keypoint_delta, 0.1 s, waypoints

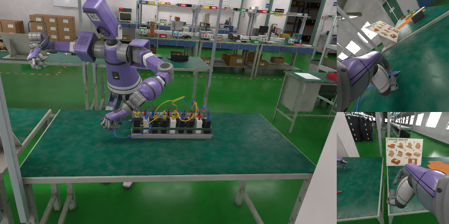R -730 428 1478, 48 87 -11, -26 2 -97, 9, tips 18 30 106, 18 64 108, 7 43 74, -10 40 66. L -261 638 1146, -19 97 -14, 87 24 44, 2, tips 18 -34 106, 19 -58 108, 6 -45 63, -10 -43 56. Base. Camera 692, 3 40 91, 100 -7 0

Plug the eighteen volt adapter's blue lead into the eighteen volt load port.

R501499501497502494499501502t501499500i500500500m500500500r500500499 L503470531491481433497479443t500495497i502508496m500500500r500501501 B500500500
